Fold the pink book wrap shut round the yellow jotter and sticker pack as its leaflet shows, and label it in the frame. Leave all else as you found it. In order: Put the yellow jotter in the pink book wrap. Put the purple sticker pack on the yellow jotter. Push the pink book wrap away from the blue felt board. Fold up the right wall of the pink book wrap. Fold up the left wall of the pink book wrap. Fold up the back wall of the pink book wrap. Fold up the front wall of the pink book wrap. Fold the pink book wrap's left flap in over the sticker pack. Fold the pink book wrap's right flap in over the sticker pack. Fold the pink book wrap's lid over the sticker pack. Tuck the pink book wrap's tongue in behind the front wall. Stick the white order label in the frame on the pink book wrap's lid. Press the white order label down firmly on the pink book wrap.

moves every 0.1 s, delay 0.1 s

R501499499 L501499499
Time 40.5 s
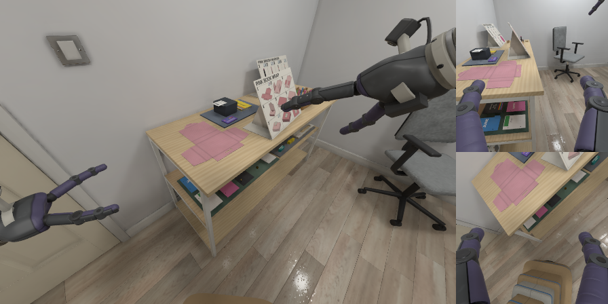C540 R547535319469573561593536504126t500426646i500574647e617495258 L433569303576507564564499423126t500575646i500426647e382587207 E504539

R501497499 L501497499
R500492498e500498506 L500492499e499494501
R500486498e499494510 L500485498e499487500
R501480499e499489511 L501479498e499481500
R501476499e498485508 L501475499e498479502
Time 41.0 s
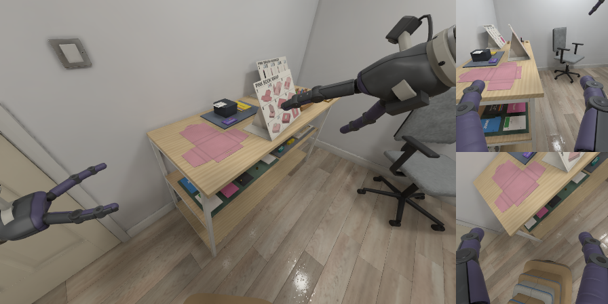C540 R547535319469573561593536504126t500426646i500574647e617497260 L433569304576507564564499423126t500575646i500426647e382588208 E504539

R501473498e497483507 L501473499e497478503
R501474499e498482506 L500474499e498478502
R501476499e498482505 L500476499e499478501
R500477499e498482504 L501476499e499478501
R500476499e498481504 L501476499e499478501
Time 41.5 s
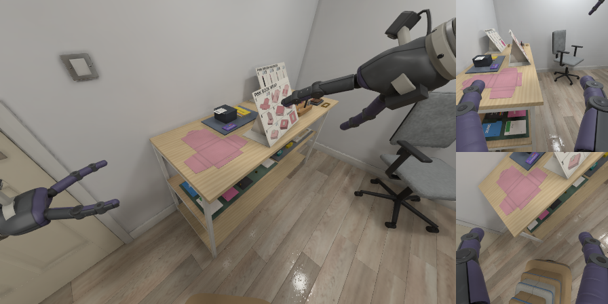C540 R547533321469573561593536504126t500426646i500574647e616500265 L433567305576507564564499423126t500575646i500426647e381588210 E504539

R501477499e499482503 L501477499e500479501
R501477499e499480502 L500477499e500478501
R501478499e500480501 L501477499e500478500
R501476498e499478500 L501476499e499477501
R501477498e500479500 L501477499e499478501
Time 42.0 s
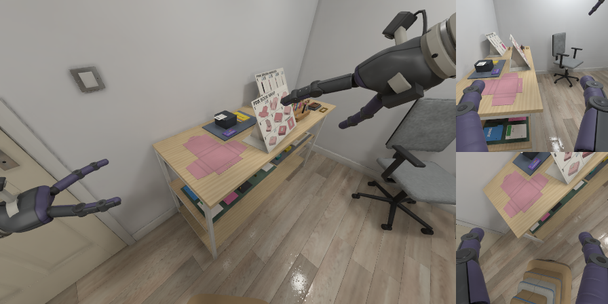C540 R547533322469573561593536504126t500426646i500574647e616501267 L433567306576507564564499423126t500575646i500426647e381589211 E504539

R500478499e500479500 L500478499e500479501
R500478499e500479500 L500478499e500479500
R501478499e500479500 L501477499e500478500
R501479499e501480501 L501478498e500478500
R501483499e502482501 L501483498e502480499
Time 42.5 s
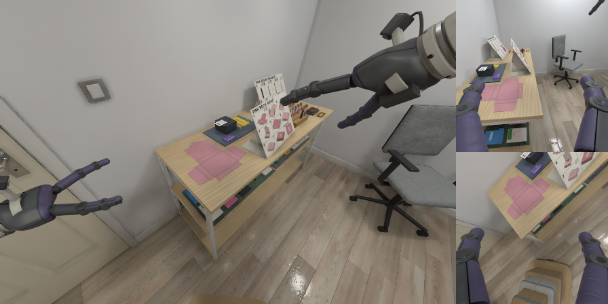C540 R547534323469573561593536504126t500426646i500574647e616501267 L433568307576507564564499423126t500575646i500426647e380589212 E504539

R501489498e501488501 L501489499e502487499
hold
R501499499
hold
hold
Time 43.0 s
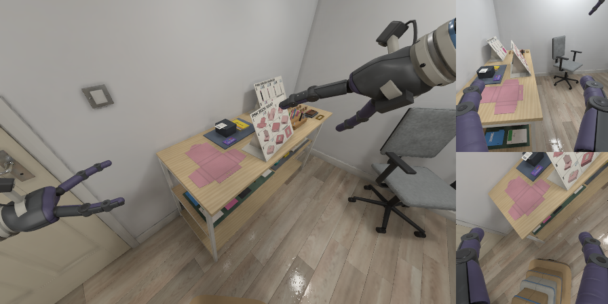C540 R547536323469573561593536504126t500426646i500574647e616501268 L433570308576507564564499423126t500575646i500426647e381588212 E504539

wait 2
L501498499
L503498501502501500500
L507497503503502501500
L510496504504503501500e499505514
L512496506505504501500e500507517
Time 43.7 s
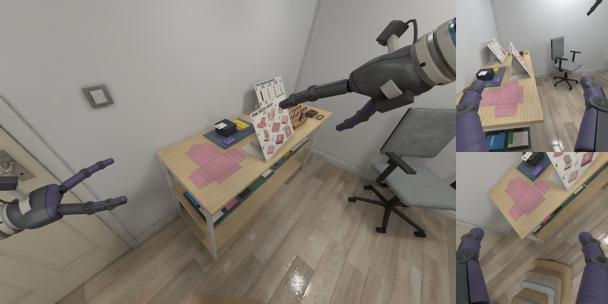C540 R547536323469573561593536504126t500426646i500574647e616501268 L435569309578506563563502422126t500575646i500426647e381589213 E504539

L515495508506504501500e500508521
L518495509507505502500e500507525
L522494509508507503500e499506529
L524493510509508505500e499505533
L527493510510508506500e499503536
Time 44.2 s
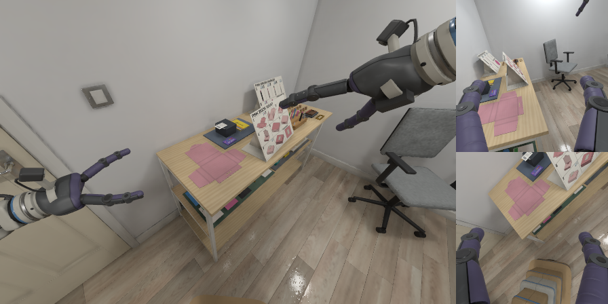C540 R547535323469573561593536504126t500426646i500574647e616501268 L444567313584501555554514417126t500575646i500426647e381592225 E504539

L530494509512508507500e500501537
L533495508513509508500e501499539
L534495507513510510500e500495543
L535497506514511513500
L535499506516511515500
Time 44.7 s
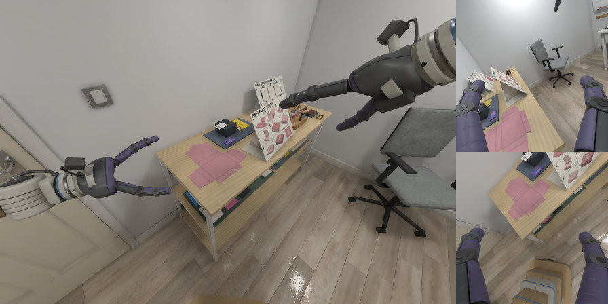C540 R547535323469573561593536504126t500426646i500574647e616501268 L460565318591504541536539415126t500575646i500426647e381592244 E504539

L533502505517510516500
L531505505517510518500e501477542
L526507505518510520500e498470540
L520510507519509523500e498466538
L513514509520508524500e500465535
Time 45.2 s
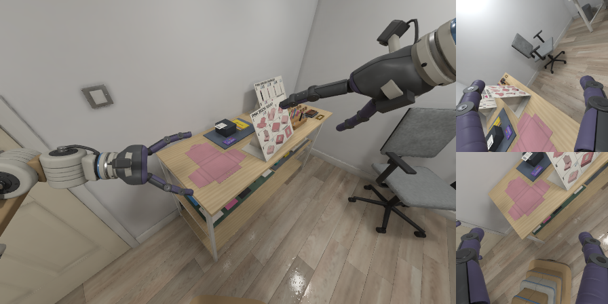C540 R547536323469573561593536504126t500426646i500574647e616501268 L476569322593524527503570429126t500575646i500426647e381583266 E504539

L507515513520507525500e498462530
L498516516520506526500e498460526
L490515519520505527500e498458521
L481513521520504527500e499459516
L473511524519503528500e499459512
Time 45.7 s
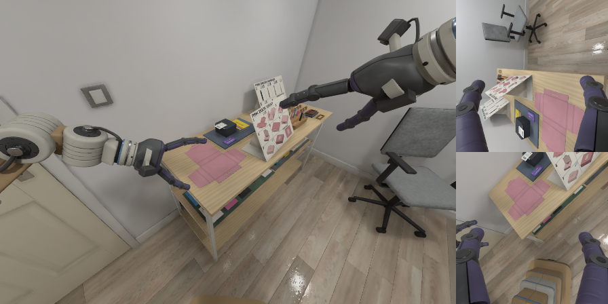C540 R547535323469573561593536504126t500426646i500574647e616501267 L476578330578554531460582459126t500575646i500426647e379563281 E504539

L466508526518502527500e499459508
L459505527517500527500e498460504
L455500527516499526500e496463500
L450496526514498526500e496465496
L446492524513498526500e497466494
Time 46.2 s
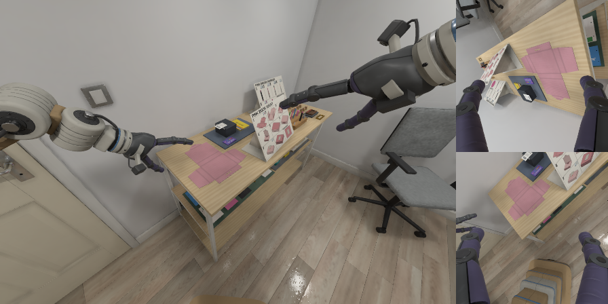C540 R547535323469573561593536504126t500426646i500574647e616501267 L454582345548572550423562483126t500575646i500426647e377543282 E504539

L446490520511497524500e497470492
L447488517510496522500e497475491
L448486514508496520500e497477490
L450485510507496518500e497482490
L452484507506495517500e497484490
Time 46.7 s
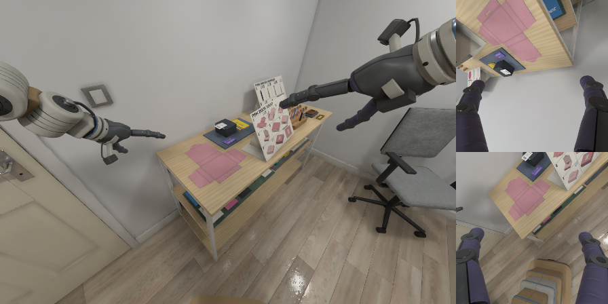C540 R547535323469573561593536504126t500426646i500574647e616501267 L425577356516575564405530488126t500575646i500426647e374528277 E504539

L456485504504495515500e498486491
L462486502503496513500e499487492
L468488501503496511500e499490493
L473491499502497510500e499492494
L478494497501498509500e500493496
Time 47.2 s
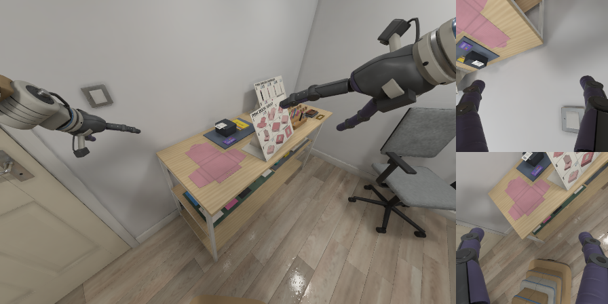C540 R547535323469573561593536504126t500426646i500574647e616501267 L404570358494572570402508482126t500575646i500426647e372522271 E504539

L484496496500498507500
L491497497500498504500
L497499498500499502500
hold
hold
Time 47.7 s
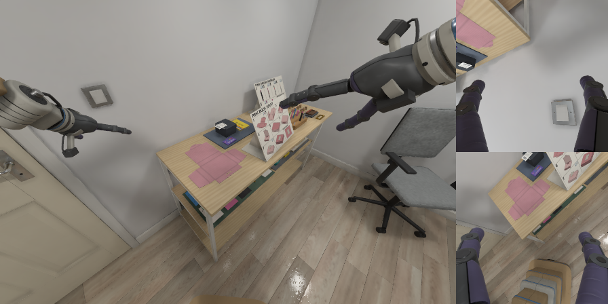C540 R547535323469573561593536504126t500426646i500574647e616501267 L397570357486571569402500480126t500575646i500426647e372520269 E504539

L501498498
hold
hold
L502497498
L502496497
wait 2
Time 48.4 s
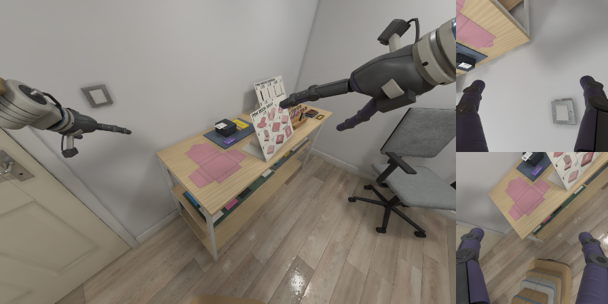C540 R547535323469573561593536504126t500426646i500574647e616501267 L397569356486571569402500480126t500575646i500426647e372520269 E504539

hold
B502500498
B506498492
B512496484
B518494475
B524492468
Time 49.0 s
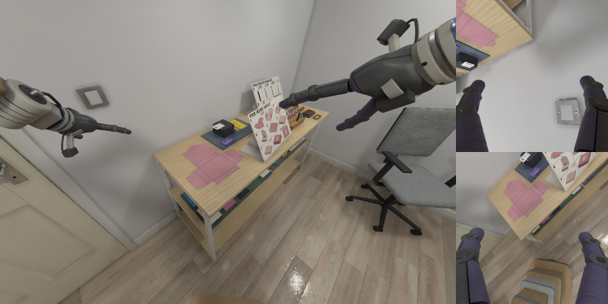C539 R547535323469573561593536504126t500426646i500574647e617501268 L398569357486571569402500480126t500575646i500426647e373520270 E504539

B530490460
B535489454
B539487449
B541486445
B544485441
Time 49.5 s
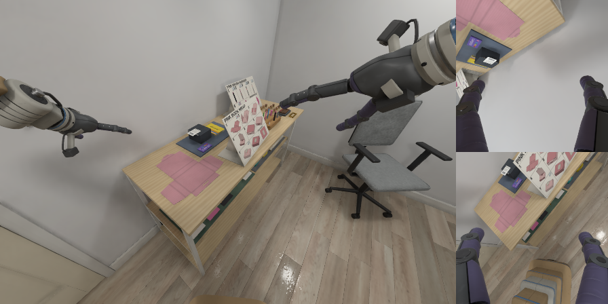C540 R547535323469573561593536504126t500426646i500574647e617501268 L398569357486571569402500480126t500575646i500426647e373520270 E504539

B546484439
B547483438
B545484439
B544485441
B543485443
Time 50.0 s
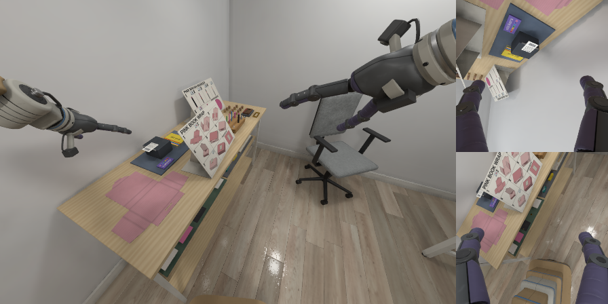C540 R547536323469573560593536504126t500426646i500574647e616501267 L398569356486571569402500480126t500575646i500426647e372520269 E504539

B539486448
B536488452
B531490458
B526491465
B520493473
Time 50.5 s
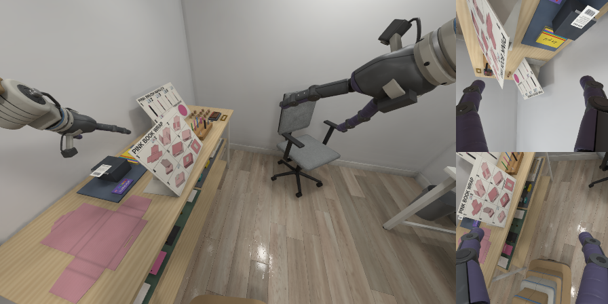C540 R547535322469573561593536504126t500426646i500574647e616501267 L397569356486571569402500480126t500575646i500426647e372520268 E504539

B515495481
B509498489
B504499496
B504500499
B509501499
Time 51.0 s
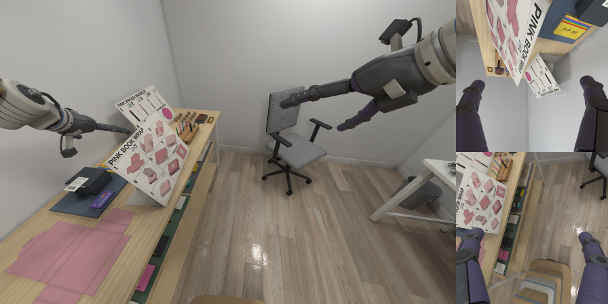C540 R547535322469573561593536504126t500426646i500574647e616501267 L397569356486571569402500480126t500575646i500426647e371520268 E504539

B514501499
B520501498
B525502498
B529502497
B534502496
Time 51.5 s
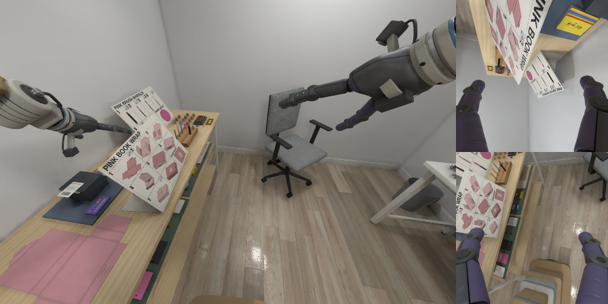C540 R547536323469573560593536504126t500426646i500574647e616501268 L398569357486571569402500480126t500575646i500426647e372520270 E504539

B538502496
B541503496
B544503495
B544502495
B547502495
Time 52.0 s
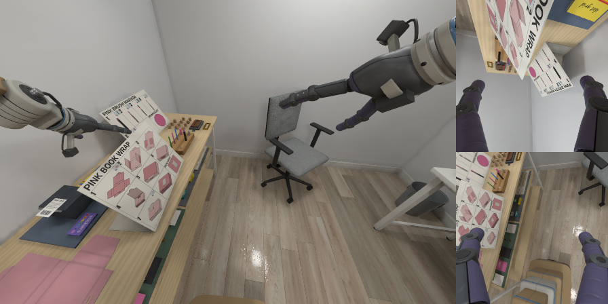C540 R547536323469573560593536504126t500426646i500574647e616501268 L398569357486571569402500480126t500575646i500426647e372520269 E504539

B547503495
B548503495
B547503495
B547503495
B544502495
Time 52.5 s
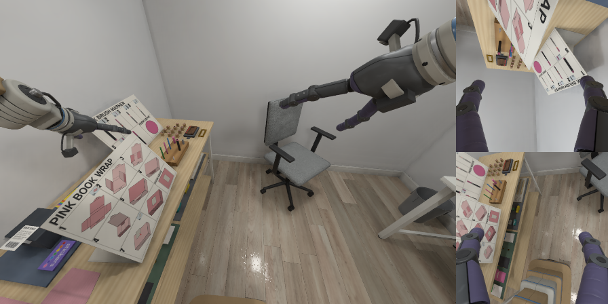C540 R547535323469573561593536504126t500426646i500574647e616501268 L398569357486571569402500480126t500575646i500426647e372520269 E504539

B542502495
B539502495
B534502496
B531502497
B526502497
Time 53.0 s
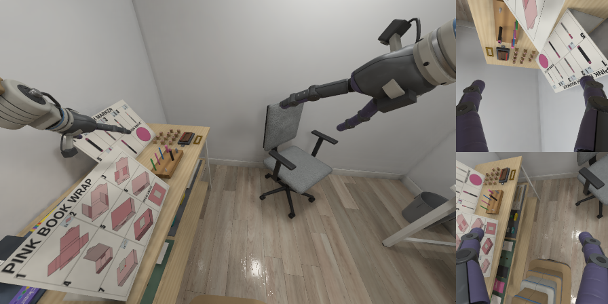C540 R547535322469573561593536504126t500426646i500574647e616501267 L397569356486571569402500480126t500575646i500426647e372520268 E504539

B522501498
B516501498
B511501499
B505500499
hold
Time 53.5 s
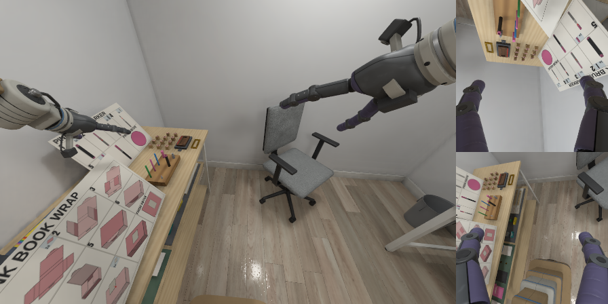C540 R547535322469573561593536504126t500426646i500574647e616501267 L397569356486571569402500480126t500575646i500426647e372520269 E504539

hold
hold
hold
hold
hold
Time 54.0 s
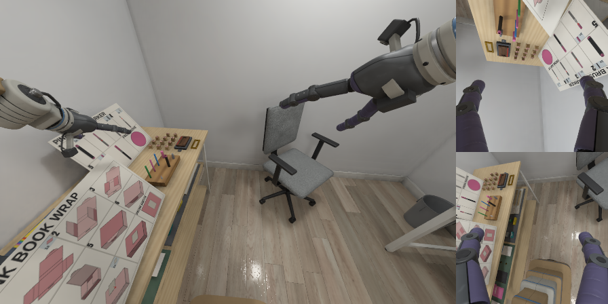C540 R547535323469573561593536504126t500426646i500574647e616501268 L397569357486571569402500480126t500575646i500426647e372520269 E504539

hold
hold
E510501
E534503
E567507
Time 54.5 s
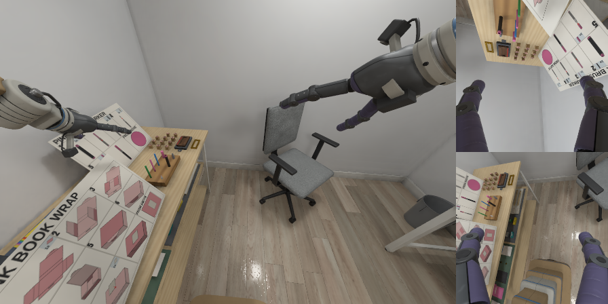C540 R548535322469573561593536503126t500426646i500574647e616501267 L398569357486571569402500481126t500575646i500426647e372520270 E504539

E601510
E629513
E645514
E649515
E641514
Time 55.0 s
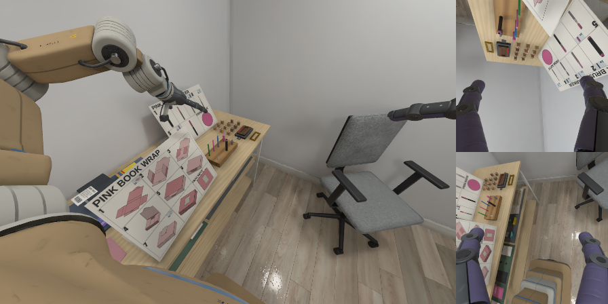C543 R587534289503573568583536458126t500426646i500574647e620500207 L473568392522571567405500531126t500575646i500426647e408519328 E533542

E618512
E586509
hold
hold
hold
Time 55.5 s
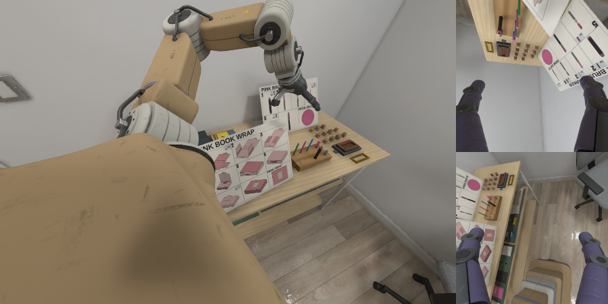C546 R606533233540573555546536419126t500426646i500574647e588498146 L568567381556571544438500578126t500575646i500426647e479518364 E567546

hold
hold
hold
hold
L481503511500496500500t500495500i500505500
L462507523500493500500
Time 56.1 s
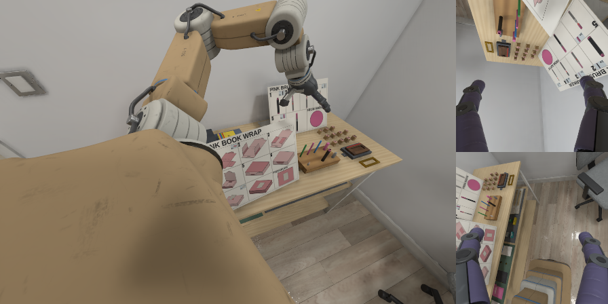C546 R606533230542573554543536417126t500426646i500574647e586498144 L572567380557571542440500580126t500574646i500426647e482517365 E569546

L452510529500491500500t500495500i500505500
L453510529500491501500i500501500
L453510530500490501500t500491502i500515503
L456509527500491501500t500499500i500502500
L464508521500492501500t500490502i500517503
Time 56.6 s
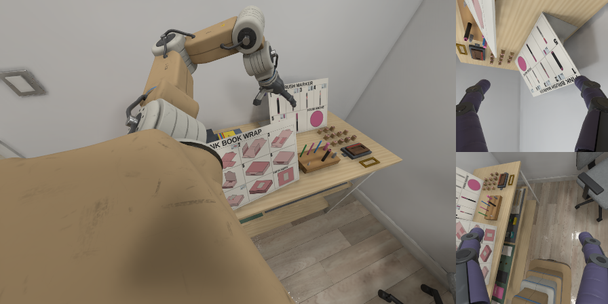C546 R606533230541573554543536418126t500426646i500574647e586498143 L548573395549571550428500569112t500565647i500437648e465529367 E569546

L472506516500494500500t500503499i500494498
L478504514500495500500
L478504514500495500500
L471510516499491501500
L463517519498487501500e484510495
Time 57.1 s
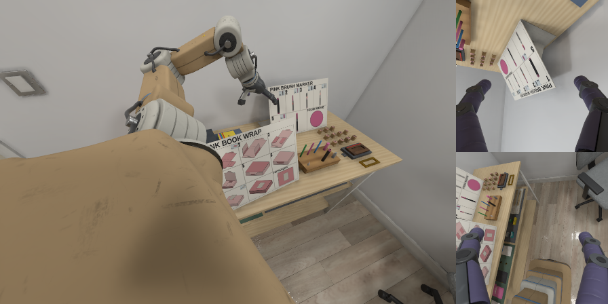C546 R606533230541573554543536418126t500426646i500574647e586499143 L534577405543572555421501561116t500567646i500434647e455539365 E569546

L462524518497483501500e486506496
L466530514495480501500
L472537508494477502500
L478539504493476502500
L483540501492476501500
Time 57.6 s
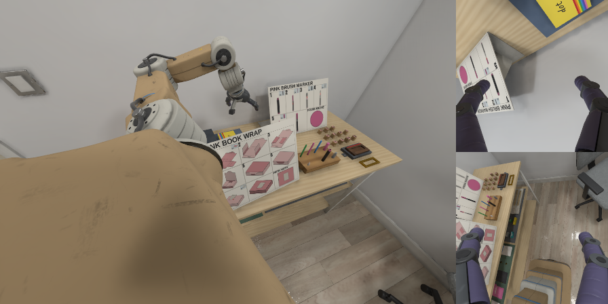C546 R606533230542573554543536417126t500426646i500574647e586499143 L517593412522578559405503531118t500567646i500433647e450542363 E569546

L484541499492475501500
L485541498492475501500
L485541497492475501500
L485541498492476501500
L485540498492477501500
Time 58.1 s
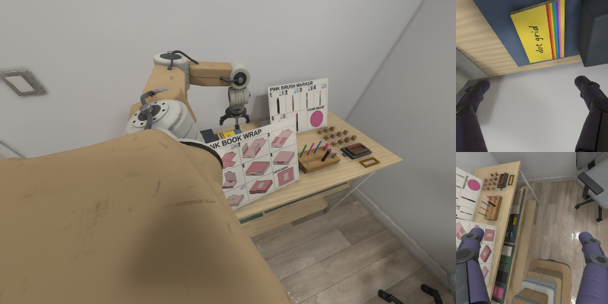C546 R606533230542573554543536417126t500426646i500574647e586499143 L508616412495586551401502487118t500567646i500433647e461539367 E569546

L490526498494484501500
L496509498
hold
hold
hold
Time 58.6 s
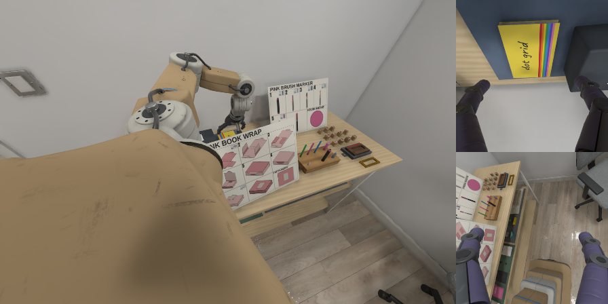C546 R606533230542573554543536417126t500426646i500574647e586499143 L504626412485589543405500468118t500567646i500433647e469540368 E569546

hold
hold
L501498499
hold
L500498499
hold
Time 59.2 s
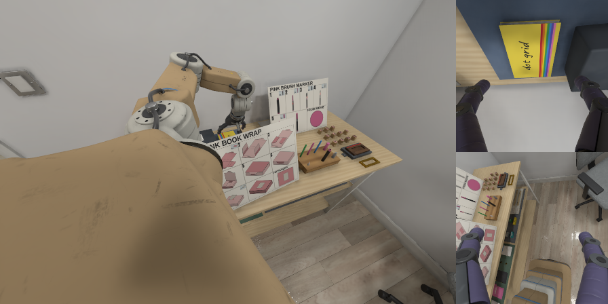C546 R606533230542573554543536417126t500426646i500574647e586499143 L505626412486589543405500469118t500567646i500433647e469540368 E569546

hold
L498513502
L496529505
L496536507e514506502
L496535507500501499500
L497531506
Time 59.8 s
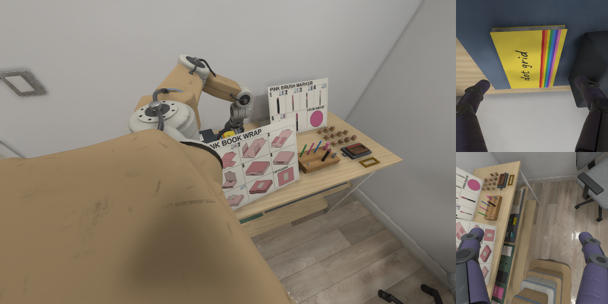C546 R606533230542573554543536417126t500426646i500574647e586498143 L504637415485589543405499468118t500567646i500433647e473542368 E569546

L497526504
L497520502
L498515501e507511499
L499508500e503508499
hold
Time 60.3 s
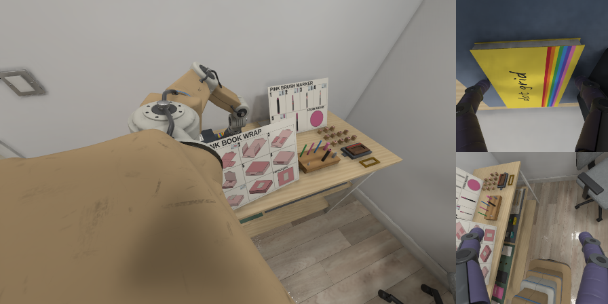C546 R606533230542573554543536417126t500426646i500574647e586498143 L502650417486589543405500469118t500567646i500433647e478547368 E569546

hold
hold
Lt500489500i500511500
Lt500494501i500508502
Lt500497500i500504500
Lt500499500i500498500
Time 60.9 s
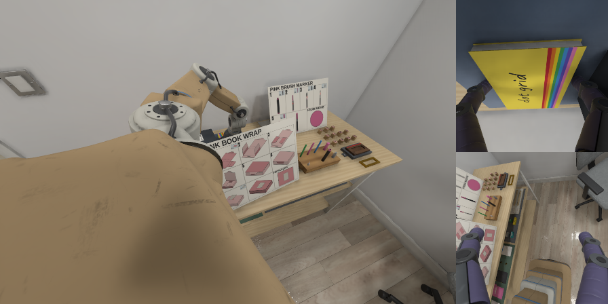C546 R606533230542573554543536417126t500426646i500574647e586498143 L503650417486589543405500469105t500561646i500439647e478548368 E569546

Lt500500499
Lt500498499
Lt500496500
Lt500496500
Lt500493501i500512501
Lt500485501i500525501
Lt500479501i500534500
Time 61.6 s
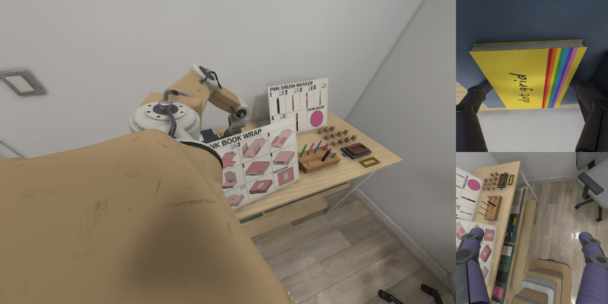C546 R606533230542573554543536417126t500426646i500574647e586498143 L503650417486589543405500469101t500558646i500441647e478548368 E569546

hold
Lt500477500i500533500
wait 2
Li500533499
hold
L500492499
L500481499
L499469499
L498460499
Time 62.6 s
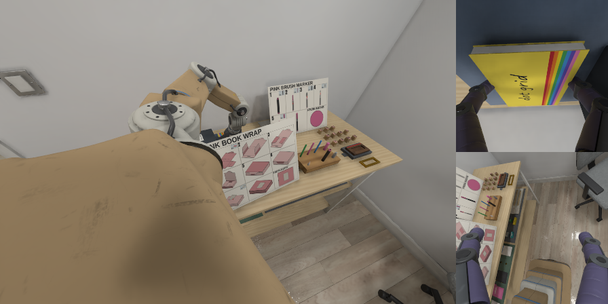C546 R606533230541573554543536417126t500426646i500574647e586498143 L503647417487589543405500469099t500557647i500441647e476547368 E569546

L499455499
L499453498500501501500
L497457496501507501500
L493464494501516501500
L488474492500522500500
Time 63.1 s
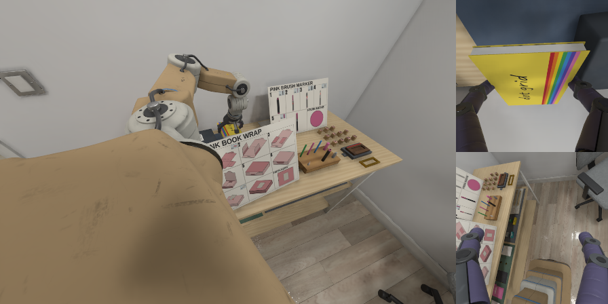C546 R606533230541573554543536417126t500426646i500574647e586499143 L502626416488589544404501473099t500557647i500441647e466541367 E569546

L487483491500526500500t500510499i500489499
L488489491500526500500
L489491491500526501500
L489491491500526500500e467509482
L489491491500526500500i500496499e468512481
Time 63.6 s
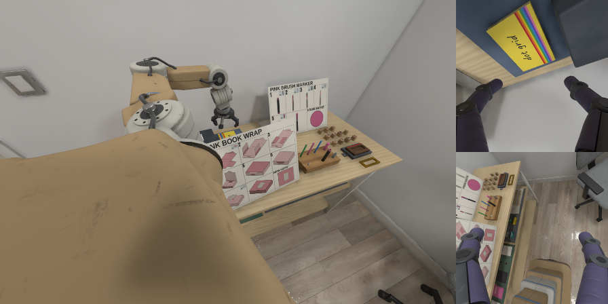C546 R606533230541573554543536417126t500426646i500574647e586499143 L498617413508589545402500517089t500554646i500448647e445543360 E569546

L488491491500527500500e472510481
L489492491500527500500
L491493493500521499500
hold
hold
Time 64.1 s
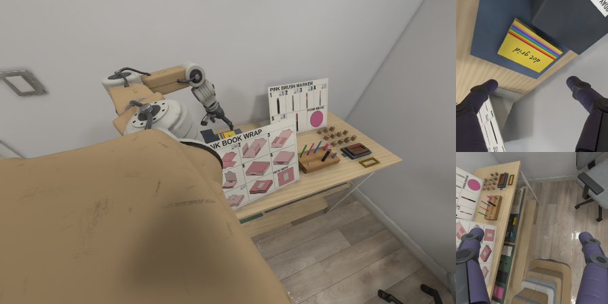C546 R606533230541573554543536417126t500426646i500574647e586499143 L493614409527589537419500559095t500556646i500445647e431547351 E569546

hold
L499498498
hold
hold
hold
